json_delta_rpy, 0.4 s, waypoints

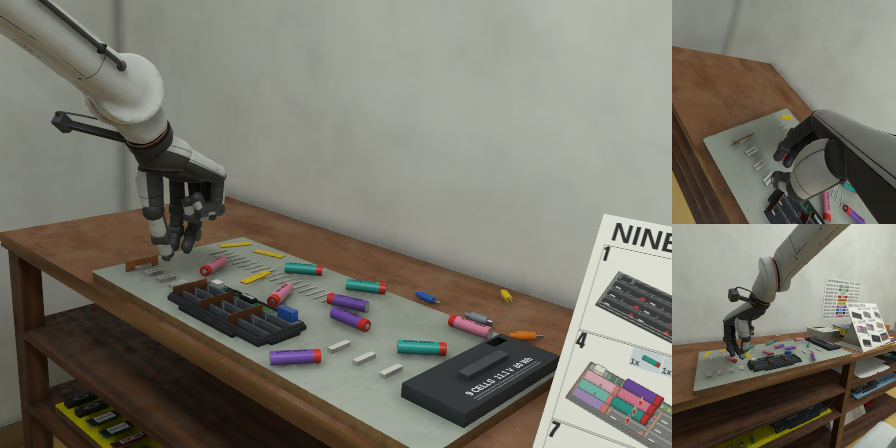R 552 169 87, 5 1 -100, 93 35 5, 16, tips 21 48 177, 34 85 179, 9 85 178, -14 57 94, -30 56 84. Base. Camera -110 -701 437, 74 61 -28, 64 -76 5

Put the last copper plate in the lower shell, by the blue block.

{"arm": {"position": {"x": 4.4, "y": 38.4, "z": 0.0}, "rotation": {"roll": 0.6, "pitch": 0.1, "yaw": 24.4}, "thumb": {"thumb_x": 0.2, "thumb_y": 0.1, "thumb_z": 0.0}, "ring": {"ring_x": -0.1, "ring_y": -0.1, "ring_z": 0.0}, "little": {"little_x": 0.1, "little_y": 0.5, "little_z": -0.5}}}
